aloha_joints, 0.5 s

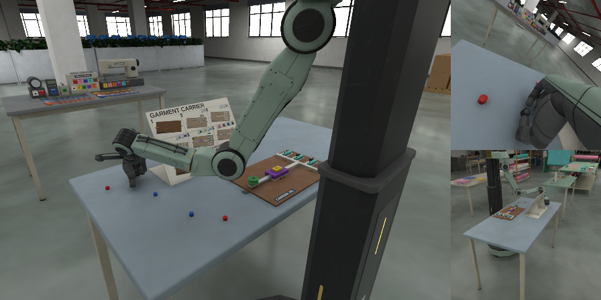R joints -36 21 82 -36 -86 64, 625 255 851, 3 -2 -100, 86 -51 4, 13, tips 22 34 129, 23 79 131, 8 53 89, -13 49 79. Torso joints 691. Base. Camera -301 604 1387, 68 -62 -40, -67 -74 0
[-0.627, 0.363, 1.425, -0.622, -1.492, 1.116, 0.12, 0.022, 0.034, 0.129, 0.023, 0.079, 0.131, 0.008, 0.053, 0.089, -0.013, 0.049, 0.079, 0.691, 0.000, 0.000, 0.000]

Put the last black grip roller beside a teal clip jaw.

[-0.629, 0.363, 1.427, -0.622, -1.495, 1.116, 0.08, 0.022, 0.037, 0.129, 0.023, 0.075, 0.131, 0.008, 0.053, 0.089, -0.014, 0.049, 0.078, 0.691, 0.000, 0.000, 0.000]
